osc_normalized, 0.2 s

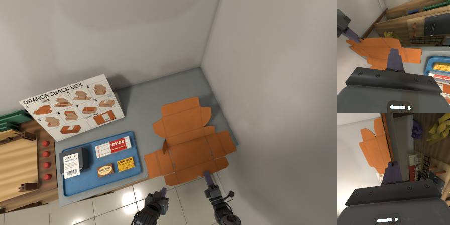R 286 -187 10, 87 47 -17, -15 -8 -99, 3. L 155 23 94, 49 -20 -85, 0 97 -22, 0. Base. Head 12 68. Camera 216 12 976, 37 8 -93, 21 -98 0

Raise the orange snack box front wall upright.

[0.010, 0.009, 0.029, -0.062, 0.102, 0.000, 1.00, 0.000, 0.000, 0.000, 0.000, 0.000, 0.000, 1.00, 0.000, 0.000, 0.000, 0.000, 0.000]
